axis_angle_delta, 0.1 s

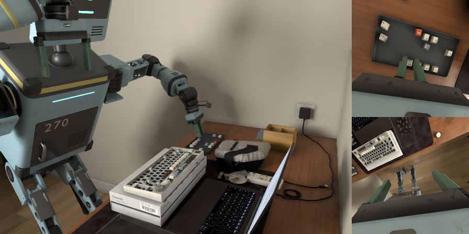R 400 -149 1216, 1 0 -100, 0 -100 0, 110. L 345 561 789, 30 7 -95, 20 -98 0, 18. Base. Camera 1073 -561 1319, -59 75 -31, 79 61 -2

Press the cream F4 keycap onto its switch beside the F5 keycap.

left position: 0.0 0.0 -0.4
base: 0.0 0.0 0.0
